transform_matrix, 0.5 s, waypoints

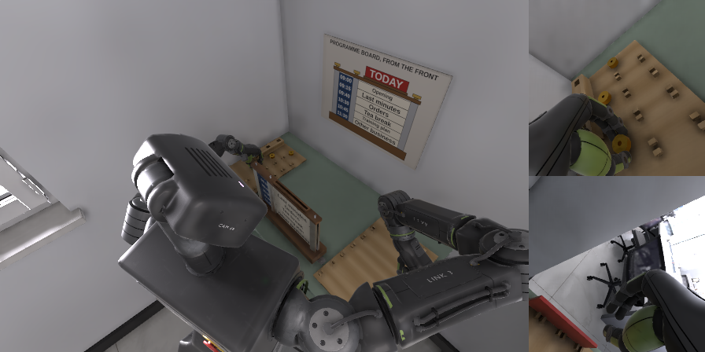R 334 -329 140, -38 5 -92, -32 -95 8, 13, tips 15 33 124, 24 61 125, 6 60 125, -10 40 66, -21 39 60. L 608 372 24, 0 0 -100, -94 35 0, 18, tips 15 -30 125, 24 -63 126, 7 -63 126, -10 -40 61, -21 -40 55. Base. Camera -80 -245 939, 52 44 -73, 53 -84 -12
right matrix: 0.869 -0.316 -0.380 0.334 -0.323 -0.945 0.046 -0.329 -0.374 0.083 -0.924 0.140; gripper: 0.013; thumb: 0.015 0.033 0.124; index: 0.024 0.061 0.125; middle: 0.006 0.060 0.125; ring: -0.010 0.040 0.066; little: -0.021 0.039 0.060
left matrix: -0.352 -0.936 0.001 0.608 -0.936 0.352 0.002 0.372 -0.002 0.000 -1.000 0.024; gripper: 0.018; thumb: 0.015 -0.030 0.125; index: 0.024 -0.063 0.126; middle: 0.007 -0.063 0.126; ring: -0.010 -0.040 0.061; little: -0.021 -0.040 0.055
base: 0.000 0.000 0.000

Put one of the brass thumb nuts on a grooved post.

right matrix: 0.869 -0.316 -0.381 0.335 -0.323 -0.945 0.046 -0.329 -0.374 0.083 -0.924 0.139; middle: 0.006 0.061 0.126; ring: -0.010 0.040 0.065
left matrix: -0.352 -0.936 0.003 0.608 -0.936 0.352 0.003 0.372 -0.004 -0.002 -1.000 0.049; gripper: 0.003; thumb: 0.017 -0.045 0.120; index: 0.023 -0.055 0.124; middle: 0.006 -0.055 0.123; ring: -0.009 -0.041 0.057; little: -0.021 -0.041 0.052
base: -0.001 0.000 0.000
